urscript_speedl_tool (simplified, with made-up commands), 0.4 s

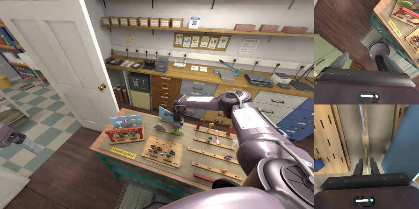R 148 698 492, 0 100 0, 29 0 96, 20. L -449 345 137, 0 100 0, 93 0 37, 110. Base. Head -22 42. Camera 776, 0 67 75, 100 -1 0

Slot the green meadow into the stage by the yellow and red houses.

right: speedl(in_tool([-0.001, 0.001, 0.001, 0.00, 0.00, 0.00]), a=5)
right: rq_move(254)
left: speedl(in_tool([0.000, 0.000, 0.000, 0.00, 0.00, 0.00]), a=5)
left: rq_move(0)
set_base([0.000, 0.000, 0.000])
set_head([0.00, 0.00])
